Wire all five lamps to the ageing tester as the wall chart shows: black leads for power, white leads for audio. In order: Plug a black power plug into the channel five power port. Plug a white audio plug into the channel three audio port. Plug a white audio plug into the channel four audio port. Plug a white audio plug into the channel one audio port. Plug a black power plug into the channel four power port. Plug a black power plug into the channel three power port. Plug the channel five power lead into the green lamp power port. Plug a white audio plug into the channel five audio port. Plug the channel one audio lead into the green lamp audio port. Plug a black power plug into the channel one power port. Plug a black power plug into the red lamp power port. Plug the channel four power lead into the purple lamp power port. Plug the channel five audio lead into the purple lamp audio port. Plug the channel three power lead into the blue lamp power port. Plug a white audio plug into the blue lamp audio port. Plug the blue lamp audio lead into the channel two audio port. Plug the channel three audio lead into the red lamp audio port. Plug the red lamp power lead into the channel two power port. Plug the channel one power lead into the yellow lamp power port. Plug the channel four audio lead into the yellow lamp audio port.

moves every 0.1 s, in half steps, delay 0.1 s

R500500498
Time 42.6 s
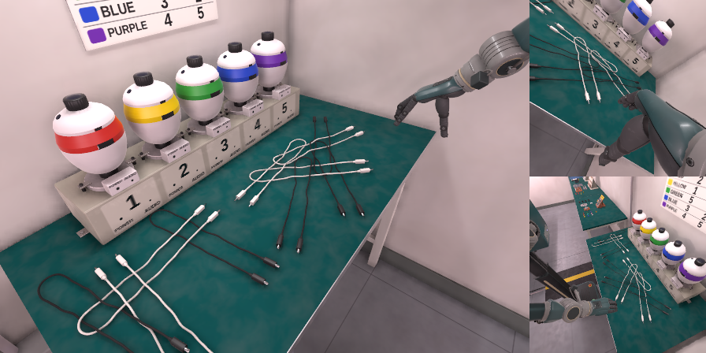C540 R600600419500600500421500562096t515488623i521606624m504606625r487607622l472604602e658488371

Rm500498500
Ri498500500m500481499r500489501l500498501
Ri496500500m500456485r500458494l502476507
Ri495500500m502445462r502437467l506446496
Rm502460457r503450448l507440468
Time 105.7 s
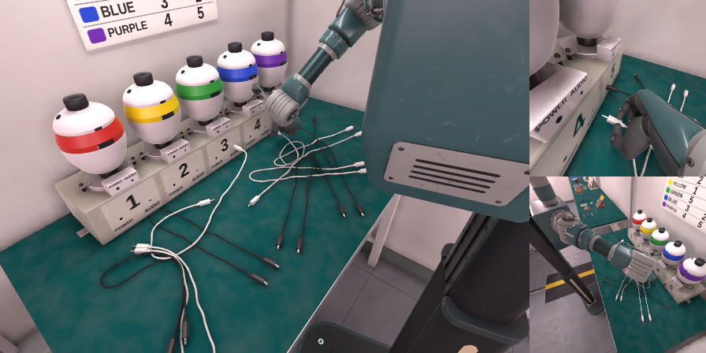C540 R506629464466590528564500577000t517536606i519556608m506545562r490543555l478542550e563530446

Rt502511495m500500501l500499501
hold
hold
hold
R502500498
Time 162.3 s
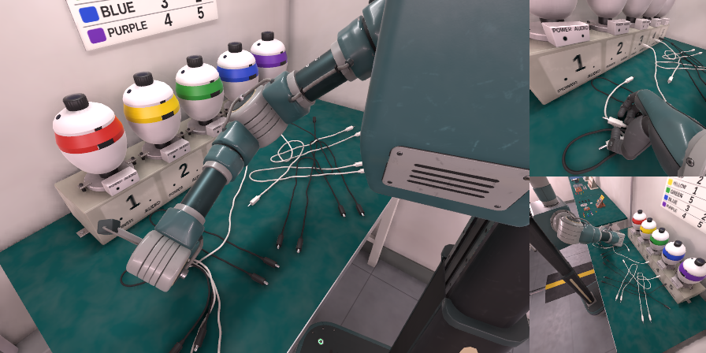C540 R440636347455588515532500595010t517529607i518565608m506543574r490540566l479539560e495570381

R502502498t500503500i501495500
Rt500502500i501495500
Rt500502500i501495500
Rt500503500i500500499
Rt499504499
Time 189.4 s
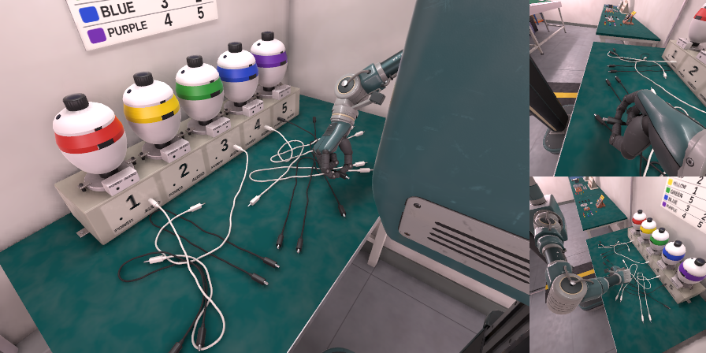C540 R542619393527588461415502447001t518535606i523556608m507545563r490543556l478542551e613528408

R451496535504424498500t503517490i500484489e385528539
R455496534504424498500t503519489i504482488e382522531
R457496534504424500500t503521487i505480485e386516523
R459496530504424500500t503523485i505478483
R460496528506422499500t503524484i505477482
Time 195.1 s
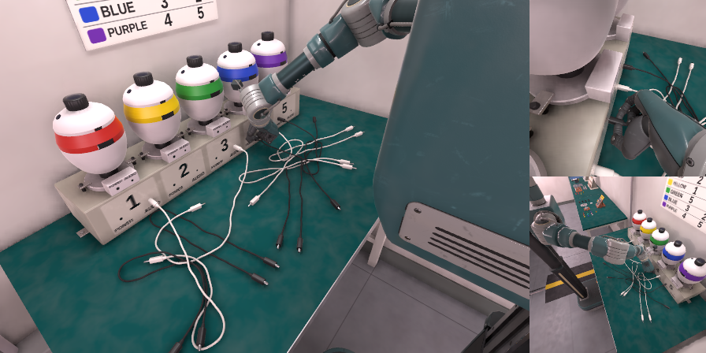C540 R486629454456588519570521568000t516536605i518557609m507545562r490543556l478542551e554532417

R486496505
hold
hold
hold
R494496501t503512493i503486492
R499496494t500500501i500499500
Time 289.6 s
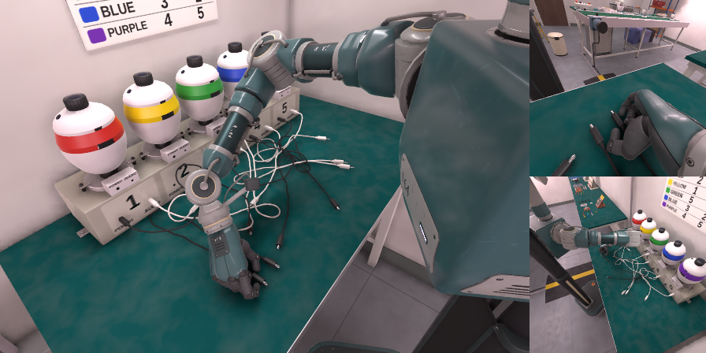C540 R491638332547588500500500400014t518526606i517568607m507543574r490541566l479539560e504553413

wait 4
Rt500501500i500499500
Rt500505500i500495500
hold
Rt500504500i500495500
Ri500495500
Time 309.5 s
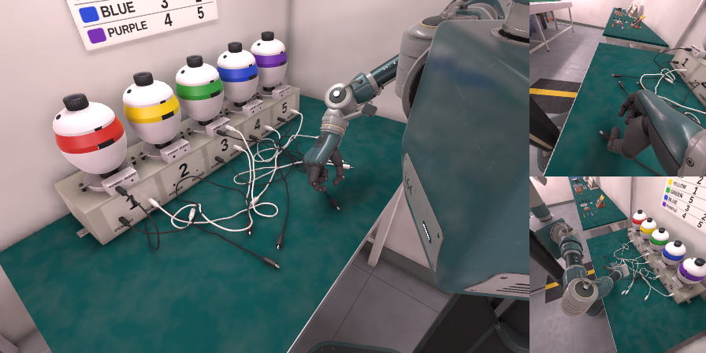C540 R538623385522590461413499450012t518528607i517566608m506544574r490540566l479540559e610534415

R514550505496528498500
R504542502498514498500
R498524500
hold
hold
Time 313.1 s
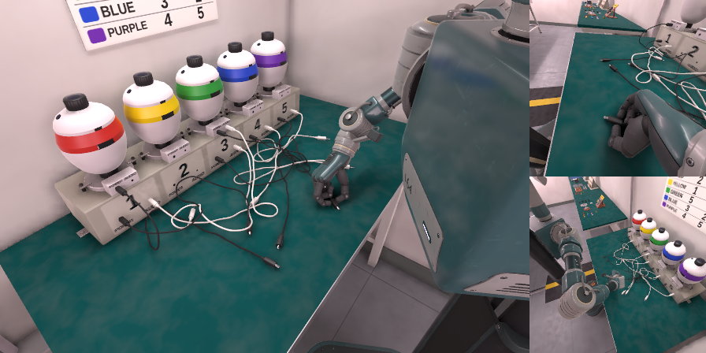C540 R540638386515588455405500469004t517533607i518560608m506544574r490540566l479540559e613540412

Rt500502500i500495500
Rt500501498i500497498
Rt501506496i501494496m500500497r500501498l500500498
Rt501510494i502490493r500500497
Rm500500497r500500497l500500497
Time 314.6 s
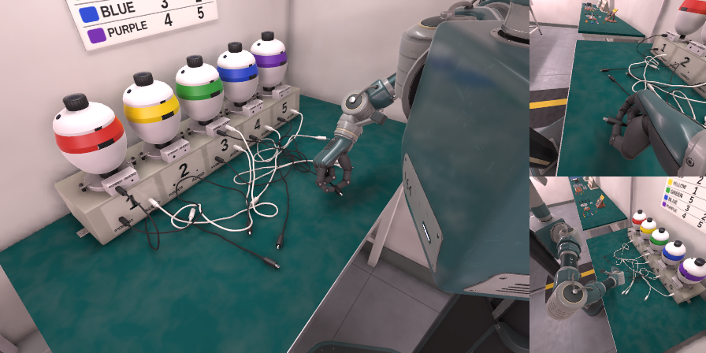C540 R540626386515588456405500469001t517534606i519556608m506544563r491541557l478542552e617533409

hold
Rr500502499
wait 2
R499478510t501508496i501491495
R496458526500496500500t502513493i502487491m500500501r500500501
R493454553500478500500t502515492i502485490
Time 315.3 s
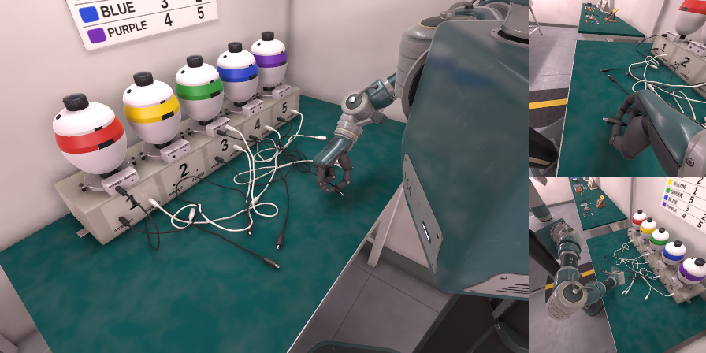C540 R540625386515588455405500469001t517534606i520556608m506545562r490543556l478542551e618533408

R487466576502456500500t502516491i503484489e460512540
R484476586502438498500t502518490i504482488e433522560
R484482582502428498500t503520488i505480485m500500499r500500499
R487484572502424498500t503523486i505478483
R488486565504422500500
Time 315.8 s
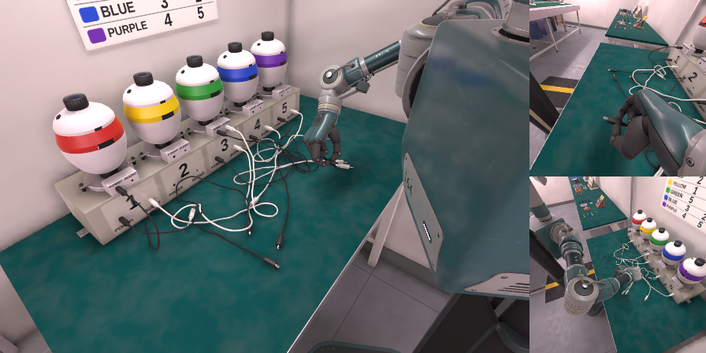C540 R539617404530589465423501436001t518535606i519556608m506545563r490543556l478542551e607534417

R490488561504422500500e410512549
R491490559504422500500i505478482e415514540
R493490557504422500500e421512532
R493490555504420500500e426506525
R495490553504420500500e436506520
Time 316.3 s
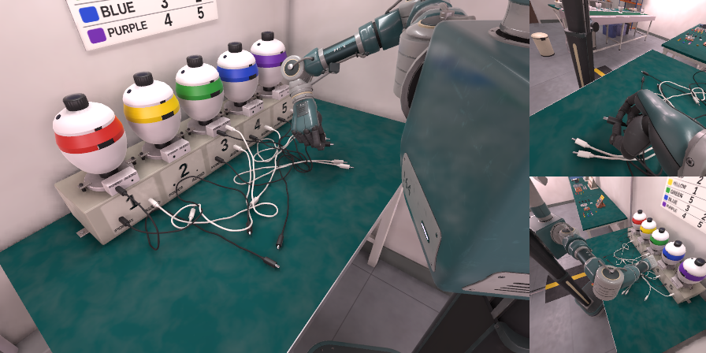C540 R537614421544589493478503402000t518535606i519556608m506545562r490543556l478542551e587536428

R495490551502420500500e447506515
R497492551502420500500
R499492550502420502500
R499492552504420502500
R501492552504420502500
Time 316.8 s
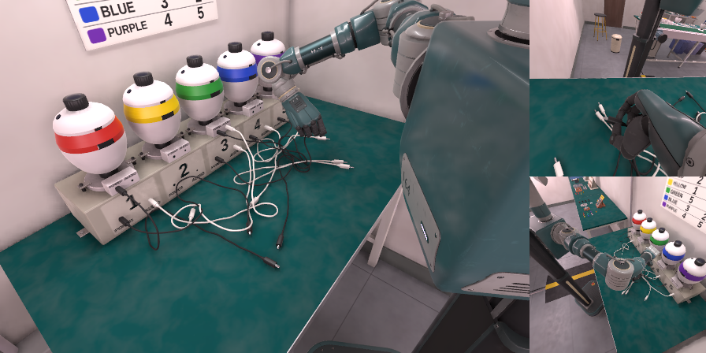C540 R535612436538590523544504410000t518535606i519556608m506545562r490543556l478542551e575537432

R499492552502420502500
R501492554500422502500
R499490556500422504500
R499490556502422504500
R499490558502420504500e545494488
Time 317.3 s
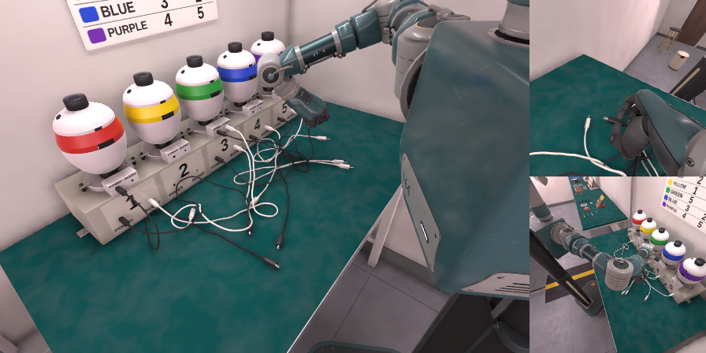C540 R534610450513590542590507457000t518535606i519556608m506545562r490543556l478542551e577536431

R498492562500420502500e553494485
R496492567500422502500e558490480
R493492571500424504500e554486479
R489494571500426504500e548486479
R481496572500430502500e541488482
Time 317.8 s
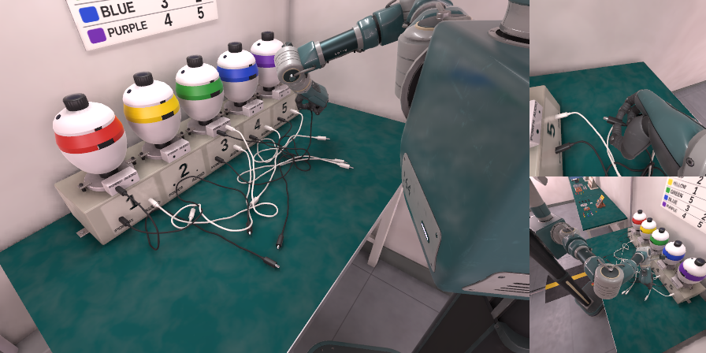C540 R531608467483590540597509522000t518535606i519556608m506545562r490543556l478542551e589534427

R470502561500440502500
R460508548500452502500
R459508536500468502500
R466508527500484502500
R479504514500494502500t503521487
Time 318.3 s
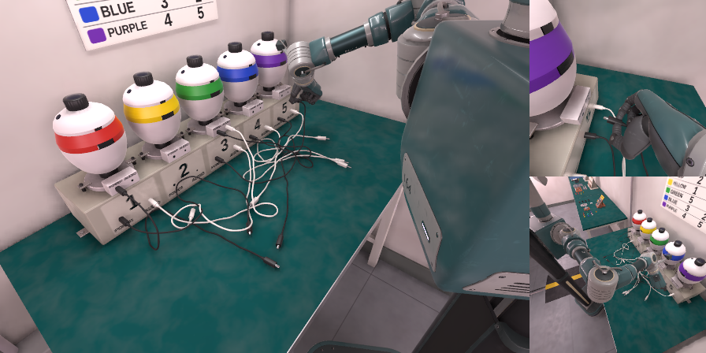C540 R523608481466590527577510563000t518535606i519556608m506545562r490543556l478542551e592532426

Rt502517491i504482486m500500499r499501499l500500499
Rt501512494i503486490m500501498r499501498l500501498
Rt501509496i502488492m500501499r500501499l500500499
R502498498
Rm500499501r500500501
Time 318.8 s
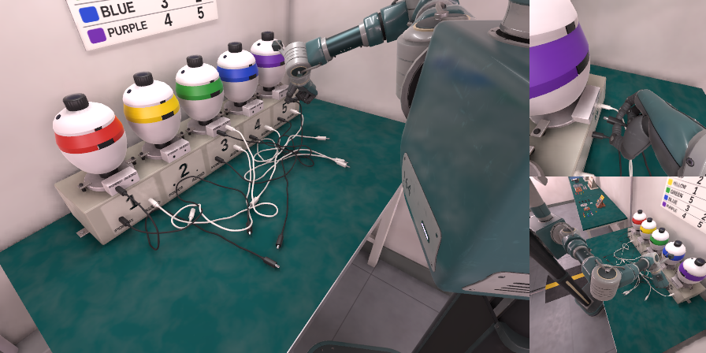C540 R520609483465590526575511565001t518535606i520556608m506546561r490544554l478543550e590532427

hold
R502498498
hold
hold
R502498498t502511494m500500501l500500501
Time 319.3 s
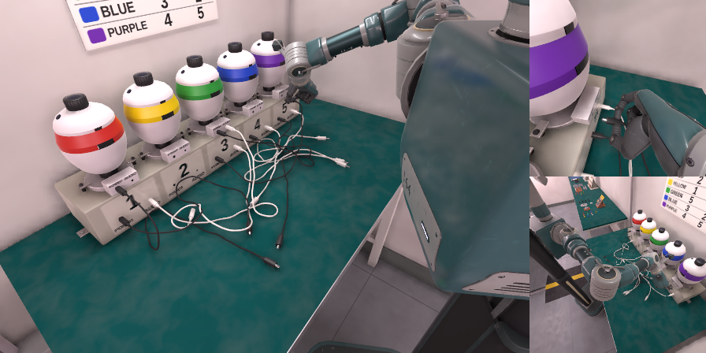C540 R521609483465590526575511565001t518534607i523556608m506545562r490544555l478542550e591532427

hold
hold
hold
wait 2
R500494502491510491500
R500490504484518483500t503511494i498488491l501500500
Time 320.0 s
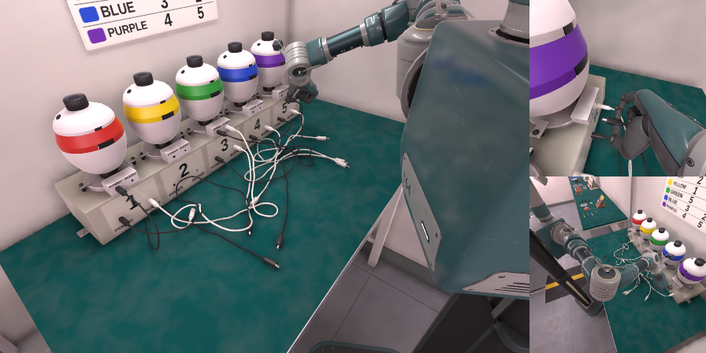C540 R521609483465590526575511565001t518534607i523556608m506545563r490544556l477542551e591532426

R496490504487514485500t504512493i499487490
R498496500t504513493i500486490
Ri502487491
R502498496500500500500t501513494
hold
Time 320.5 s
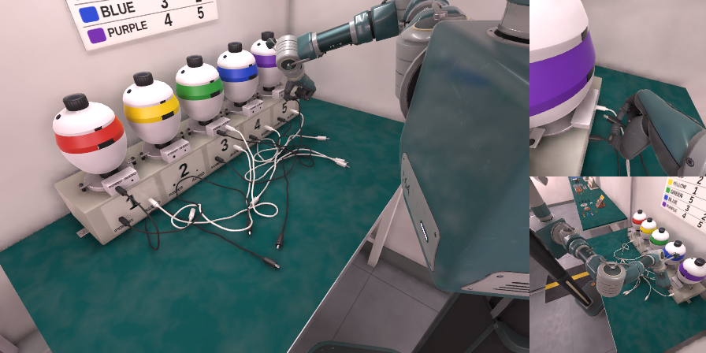C540 R521608484474594522581509558001t520534606i519556608m506545563r490544556l478542550e586533429

hold
hold
hold
hold
R502498498502484502500
R504500500502466504500
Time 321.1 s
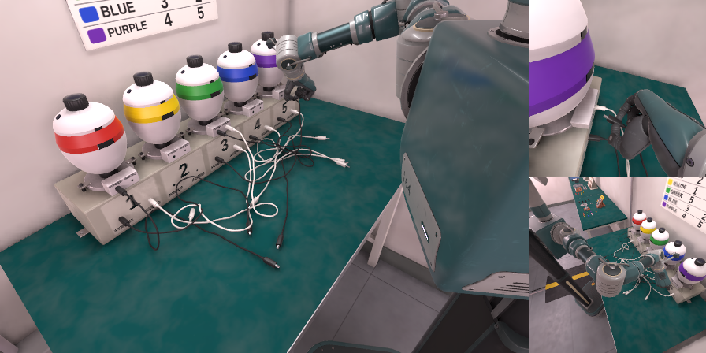C540 R521608484474594521581509558001t520534606i519556608m506545563r490544556l478542550e586533429

R506500499502460504500e539494484
R504500500502464504500t500514493i503486490
R500498498502478502500t501516492i504485489
hold
hold
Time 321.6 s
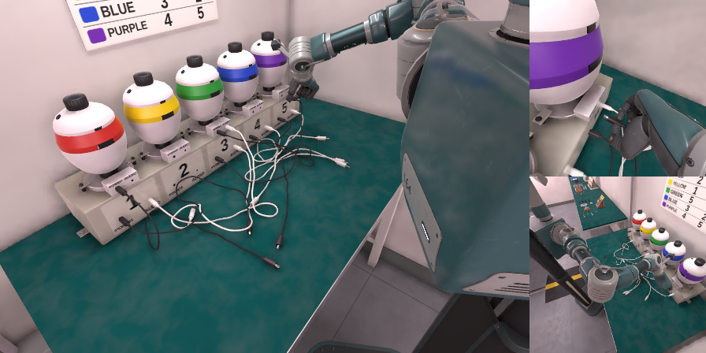C540 R522608484468593516563509577001t520534606i519556608m506545563r490544556l478542550e593532425

Rt501515492
hold
hold
R491498507
R481498516498502498500
R479498516
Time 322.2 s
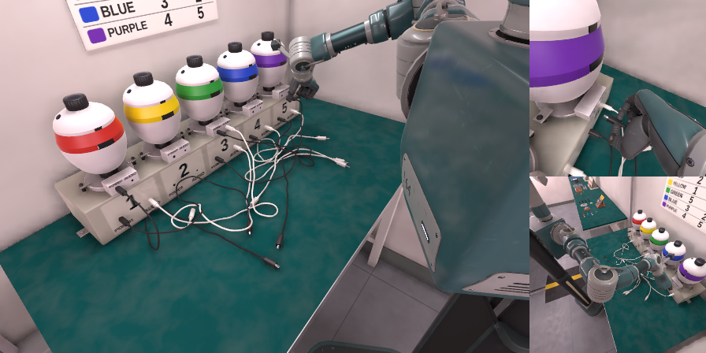C540 R521608484467593516563509577001t520535606i519556608m506545563r490544556l478542550e592532426

R485500509t500511495i503488492m500500499
R490498505t500510495i503489492
R492498505
hold
R496498500t500512495i503488492m500500501
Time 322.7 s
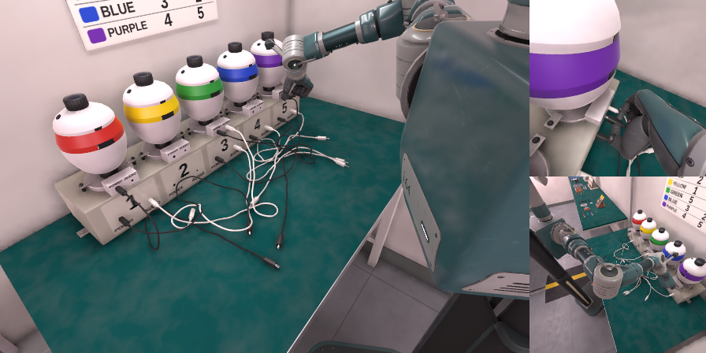C540 R517608487468594515563509577001t519534606i519556608m506545562r490544556l478542550e588533428

Rt500514493i503486490
Rt501517491i504484488
R498498500t502519489i505482486
Rt502521487i505480484
Rt503523485i506478482
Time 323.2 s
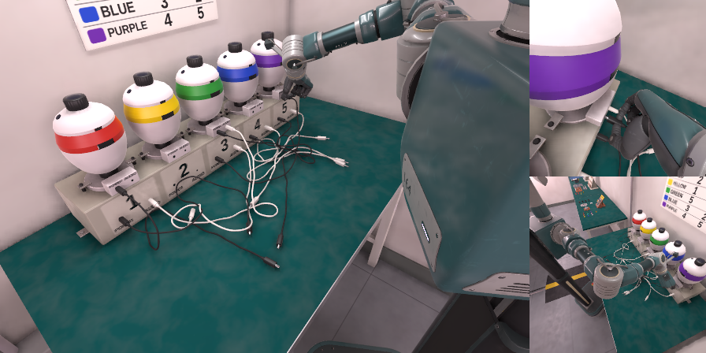C540 R517608487468594515563509577001t518534606i519556608m506545563r490544556l478542550e588533428

hold
Ri505479483
hold
R494498501
R486498505
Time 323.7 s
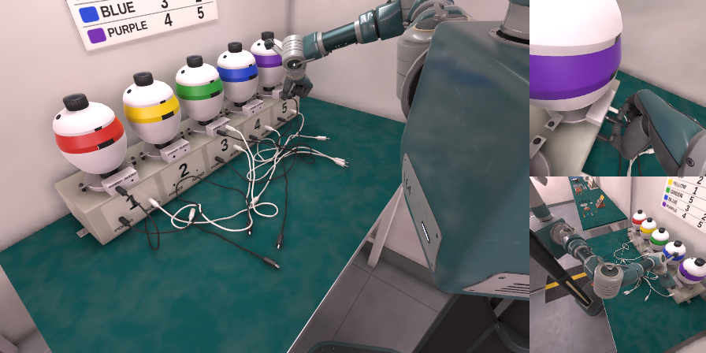C540 R517608487468594515563509577000t518535606i519556607m506545563r490544556l478542550e588533428

R483498508
R481498508
R483498508
R483498508
hold
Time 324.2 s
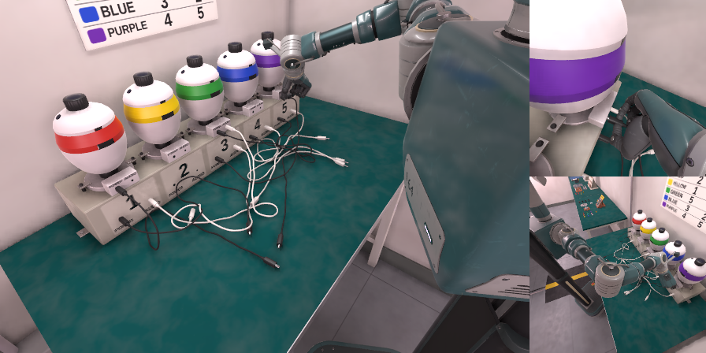C540 R516608488469594515564509576000t517535606i519556608m506545563r490544556l478542550e586533428

R482498506
hold
R486496503
R484496503
hold
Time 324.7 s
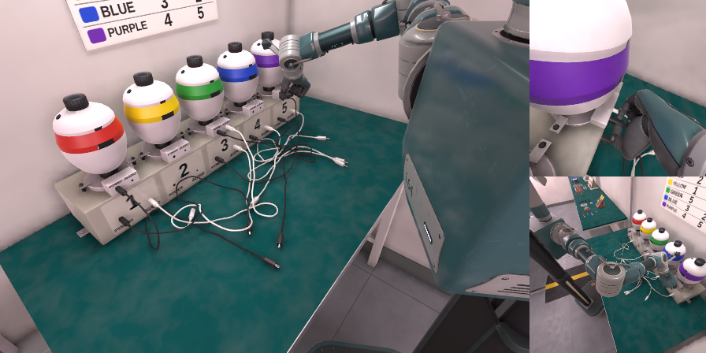C540 R515609489469594515564509576000t517535606i519556608m506545563r490544556l478542550e585533429

hold
R492496499t502512493i503488493
R499498492t501500500i500499500
R499498492t500499500i500501500
Rt500498500i500501500
Rt499497500i500501499
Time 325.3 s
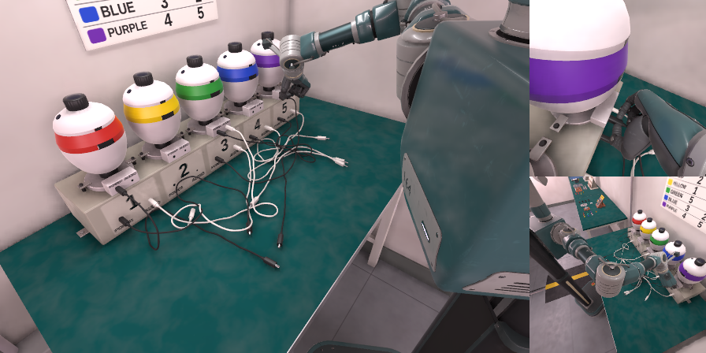C540 R515608489468594515563509577002t517534606i518558608m506545563r490544556l478542550e586533428

R499496494t500499500i500499499
R509476489t500495500i500506499m500499502r500499502l500499501
R522454482502502500500t500494501i499509499m500499506r500499503l500499503
R547442463502516500500t500496500r500498506l501498506
R567446445502534500500i499503500m500500506r500499503l500499504
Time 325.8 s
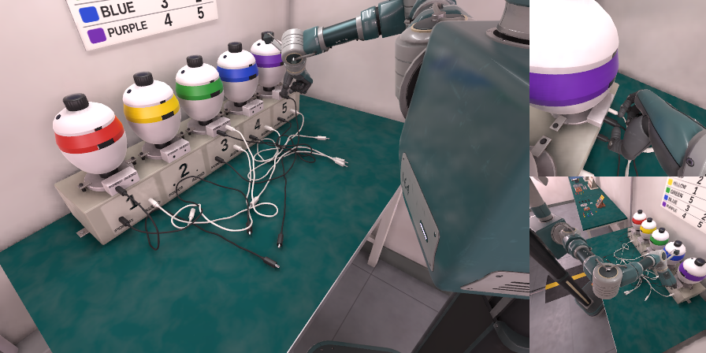C540 R518603486468594516564509576012t517528606i518566607m506544567r490543558l478541553e589532427

R578456432500550500500m500500506r500497504e550492475
R580464430500558500500r500498504l500500502e536500481
R578472430500562498500r500499504e531498483
R574474435502566498500i500499500m500500501r500500502e519496488
R570478435500568496500r500501502l501500502e507482493
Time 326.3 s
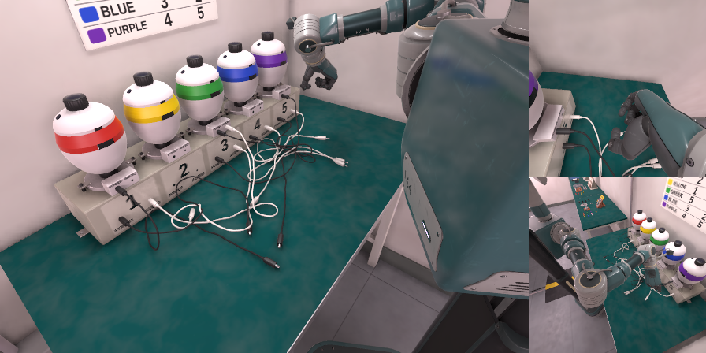C540 R537593471478593529591508541013t517527606i517567607m506544574r490540565l478540557e600530421

R567476440500570498500e501462494
R567478442500570496500r500500501e499444492
R565480442500570496500l500499501e497442490
R563480444500572496500e495438488
R561480446500572496500e497434484
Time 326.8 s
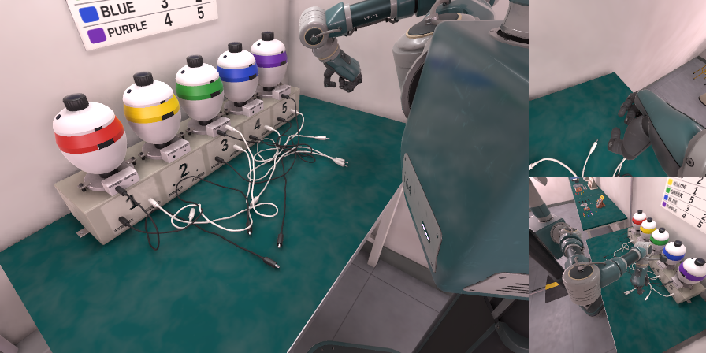C540 R556587456502593537597507478012t517528606i517567607m506543574r490540566l478539560e603517418

R561482446500572496500e496426478
R557488448500572498500e488424477
R539508466500574498500e469444495
R513530489498574498500e458486520
R480544518498572498500e448532545
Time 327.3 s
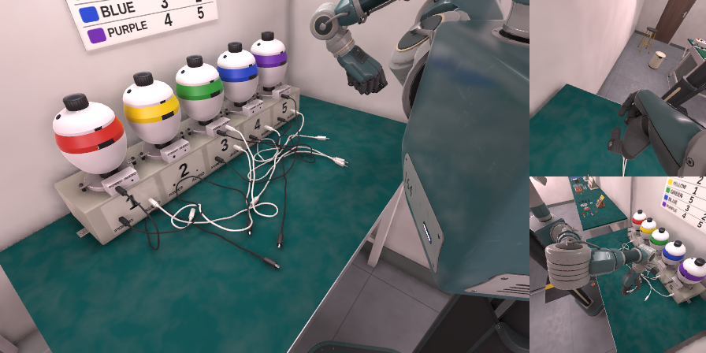C540 R568586446523593530571505430012t517528606i517567607m506544574r490540566l478539560e600503414

R455548538498570498500
R442548548498570498500
R438548550498570498500
R440550548500568498500
R442554548500566498500
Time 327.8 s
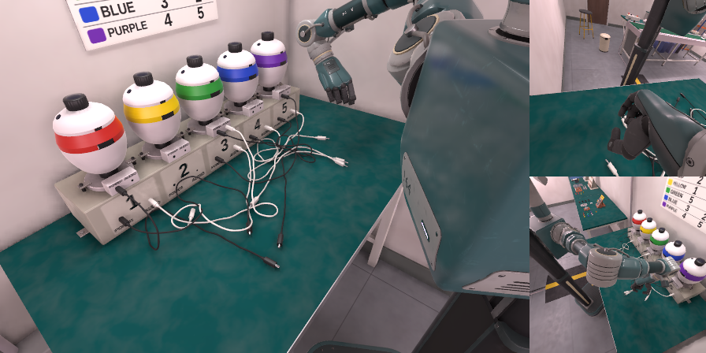C540 R557598456536593508517502402012t517528606i517567607m506544574r490540566l478539560e586515426

R446564547500566498500
R450572545500564500500
R461584536500560500500
R474590525500554500500
R489588513500544502500
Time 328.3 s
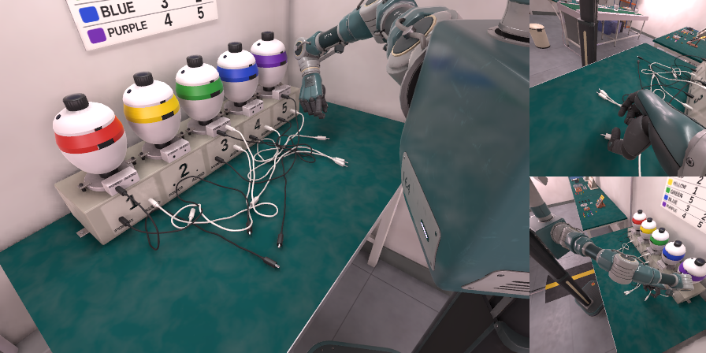C540 R545617465536592485463500407012t517528606i517567607m506544574r490540566l478539560e569535433

R498576504502534502500
R502560500502520502500
R502544496502510500500
R500524496
hold
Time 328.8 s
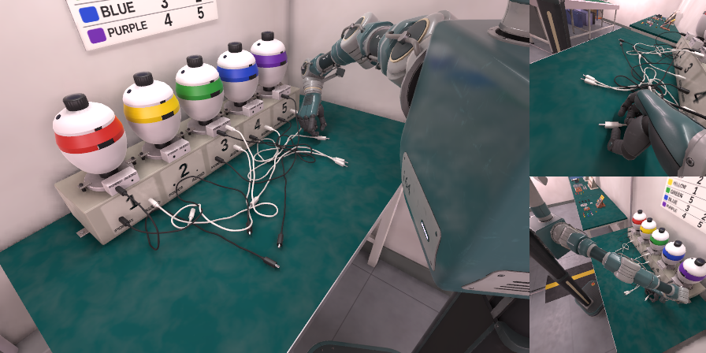C540 R544633467532592478443500418012t517528606i517567607m506544574r490540566l478539560e560549432

hold
hold
hold
hold
R501496492
hold
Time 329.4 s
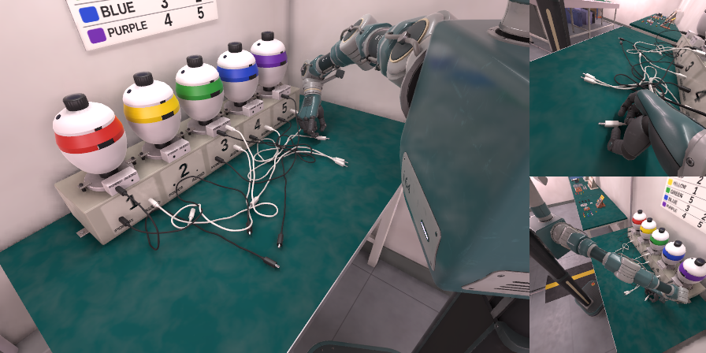C540 R544633467532592478444500417012t517528606i517567607m506544574r490540566l478539560e560550432

hold
hold
R505506493498506500500
R507514491498510500500
R507522491500510500500
R503524492t501502500i500498500
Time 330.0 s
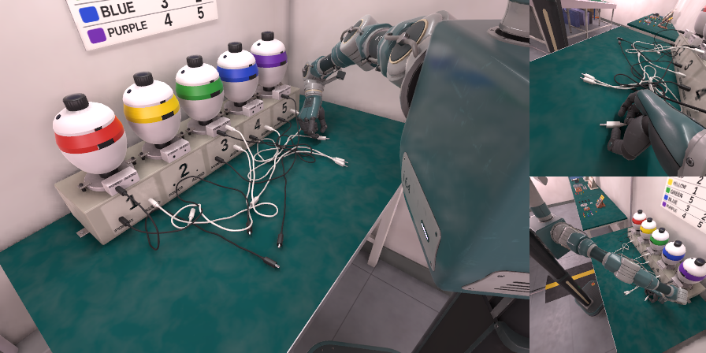C540 R544635466531592476441499419012t517528606i517567607m506544574r490540566l478539560e560551432

R501520494t501504501i501496501
R499510494i501496500
R499504494i501495500
Rt499502500i500495500
Rt499502500i500495500
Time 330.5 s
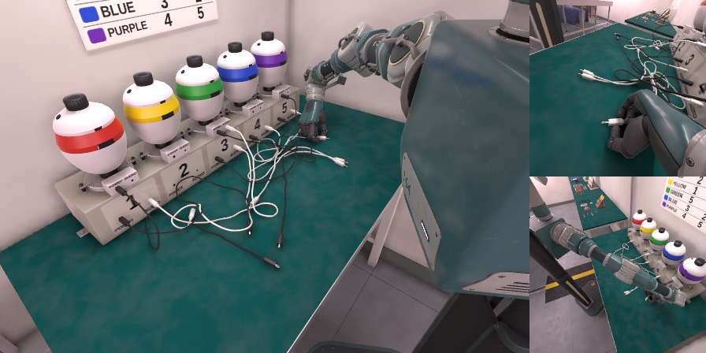C540 R544638466531592476439500421007t518531606i518562608m506544574r490540566l478539560e559554431

Rt499503500i500495500
Rt500501500i500500501
R501504494t500504498i501496498m500500499r500500499l501500499
Rt500509496i501492496m500500497r500500497l501500497
R501500494t500512495i502489494
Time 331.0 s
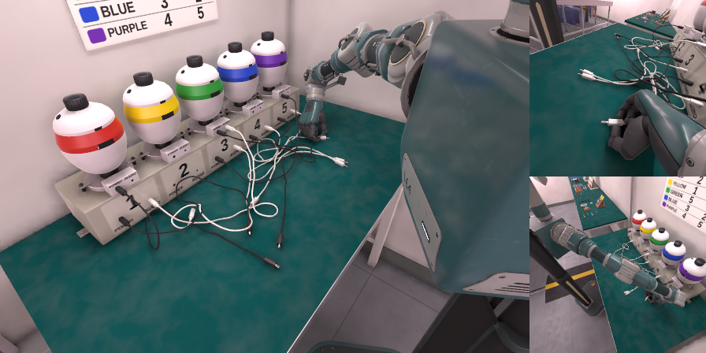C540 R544638466530592476439500421003t518532606i519558607m506544574r490540566l479539560e558555431

R501488494m500500497r500500497l501500497
R501470494m500500497r500500497l501501497
R501446494t500509496i501492496m500500497r500500497
R501432494t500505498i501494498m500500497r500500497l500500498
R501450494t500504499i501495499m500500497r500500497l500500498
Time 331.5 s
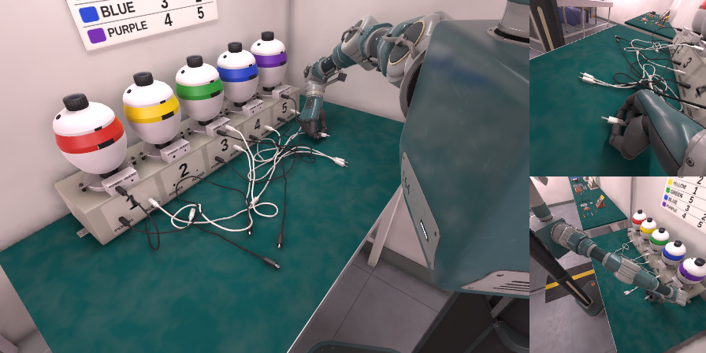C540 R544634466531592476439500421000t518535605i519556607m506544569r490540561l479540555e561549432

R502478496t500504498i501495498m500500497l500500498
R502496496498500500500m500500497r500501498l500501498
Rr500501498
hold
R502482496t500508496i501492496m500501499r499502499l500501500
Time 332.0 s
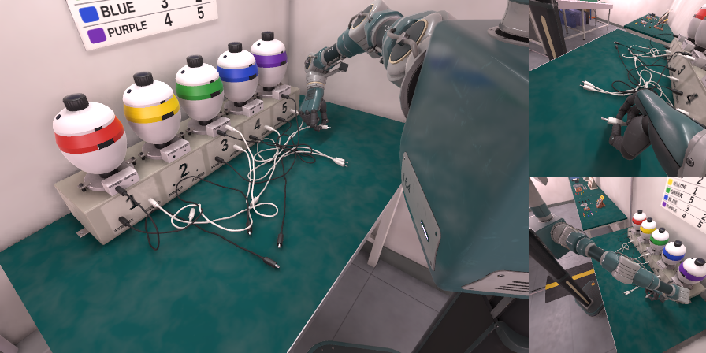C540 R544627466531592476439499421000t518535606i519556608m507544564r490540558l479540552e564543433

R504456496500498500500t501511494i502490494
R504430496504484500500l500501500
R505420491508460499500t501512494i502489494r500501499
R507420489512438499500l500500499
R507426489512428501500
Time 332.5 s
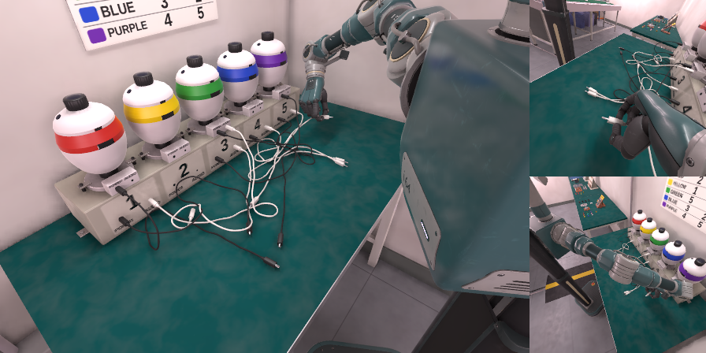C540 R545616466534592482449502414000t518535606i519556608m506545563r490542557l478542552e569534433

R507432491512424503500e531466491
R509436491513422505500e537468488
R511440493513422507500t501513493i503486492e537464486
R513442493513422507500t501516491i503484490
R511446493511422507500t502518489i504482488
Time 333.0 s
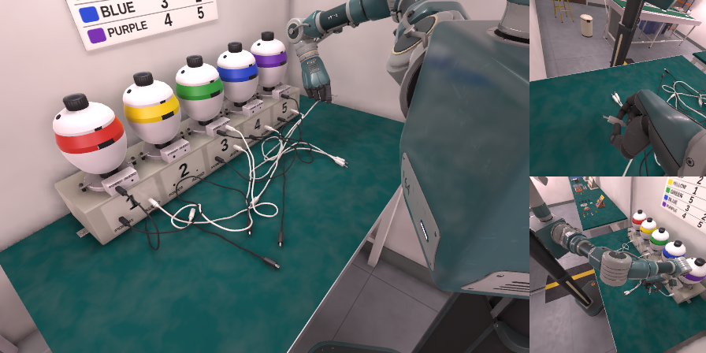C540 R547600465531594516512513401000t518536606i519556608m507545563r490543556l478541551e579523430

R510446495509420509500t502520487i504481485
R508456503507422511500t503522486i505479484
R505474514505422514500t502523485i505478483
R500500518503422516500e536482479
R498524518503420516500
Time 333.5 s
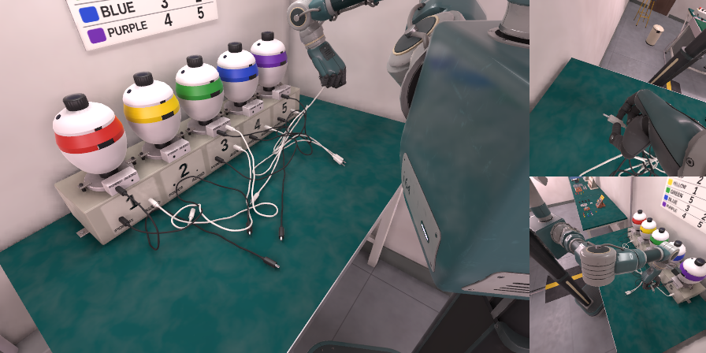C540 R548589467504593537569524432000t519536606i519555608m507545563r490543556l478541551e589511423

R496540518501422516500
R494546519499422514500
R490548521497422514500
R488548523495420514500
R481546530493422515500e512522501
